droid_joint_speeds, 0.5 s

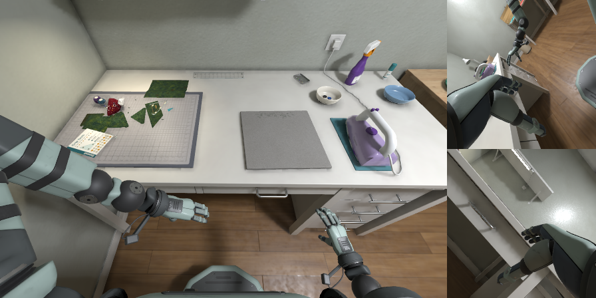R joints 130 120 -22 110 -48 -14 -133, 322 -342 70, 68 11 -72, 72 11 69, 81, tips 12 -10 103, 18 89 104, 3 89 105, -11 90 102. L joints 133 27 4 141 -20 1 -110, 302 102 189, 8 -9 -99, 1 100 -9, 81, tips 12 11 103, 18 -88 105, 3 -90 105, -11 -90 102. Torso joints 746. Base. Head 0 52. Camera 127 -1 752, 61 0 -79, 0 -100 0

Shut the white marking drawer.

done
